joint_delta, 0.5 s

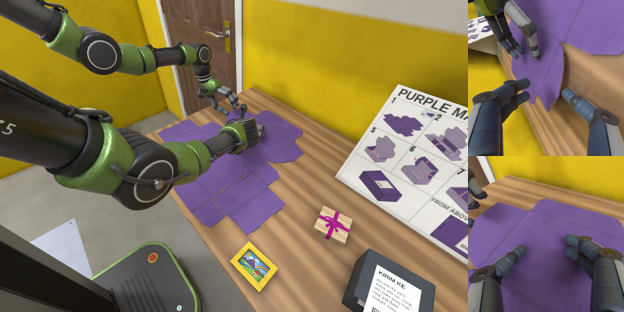R joints -15 22 50 64 -48 20, 705 35 842, 78 28 -57, 42 -90 13, 60, tips 0 -39 146, 12 38 146, -12 38 146. L joints 7 34 45 10 -76 -78, 707 169 868, 28 -71 -64, -23 60 -77, 49, tips 0 34 145, 12 -33 146, -12 -33 146. Torso joints 716. Base. Camera 247 -448 1371, 42 56 -71, 78 -63 -3

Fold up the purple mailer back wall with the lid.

R494506481493512498511t500489500i500500500m500500500 L450460570404556471501t500500500i500499500m500499500 B500500500
